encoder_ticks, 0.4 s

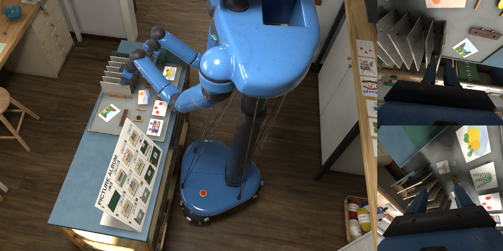R joints 13 -5 127 -2 -102 -80, 434 -307 162, 31 -10 -95, -86 40 -32, 62. L joints -44 28 78 -17 -84 37, 553 -157 157, 47 -5 -88, 10 100 -1, 22. Torso joints 802. Base. Camera 134 967 1510, 3 -54 -84, -100 -7 1
2201,1986,3489,2029,885,1142,62,1542,2363,2941,1854,1096,2474,22,802,0,0,2048

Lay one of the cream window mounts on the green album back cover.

2200,1987,3488,2028,885,1142,62,1551,2373,2892,1856,1135,2478,22,802,0,0,2048
